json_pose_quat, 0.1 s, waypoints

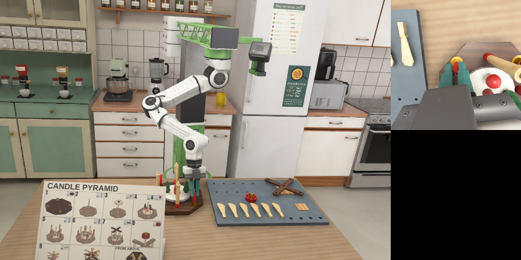R 722 -215 84, 27 -2 -96, -5 -100 1, 13. Base. Camera 1811 -602 834, -88 30 -36, 30 95 6
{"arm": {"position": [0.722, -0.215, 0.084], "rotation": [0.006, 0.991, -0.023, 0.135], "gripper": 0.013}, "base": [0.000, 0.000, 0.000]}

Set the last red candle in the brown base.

{"arm": {"rotation": [0.002, 0.991, -0.018, 0.132], "gripper": 0.025}, "base": [0.001, 0.000, 0.000]}
